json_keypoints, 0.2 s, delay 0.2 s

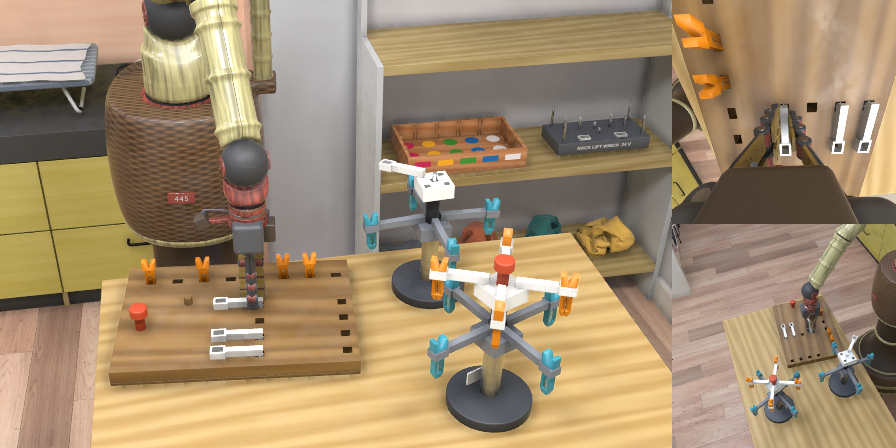R 633 172 51, 1 0 -100, 100 2 1, 11. Camera 1973 252 1059, -84 5 -54, 6 100 0
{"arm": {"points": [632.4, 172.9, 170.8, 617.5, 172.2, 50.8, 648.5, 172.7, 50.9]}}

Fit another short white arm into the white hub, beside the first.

{"arm": {"points": [633.4, 173.1, 179.3, 620.4, 172.4, 59.2, 647.5, 172.8, 59.4]}}
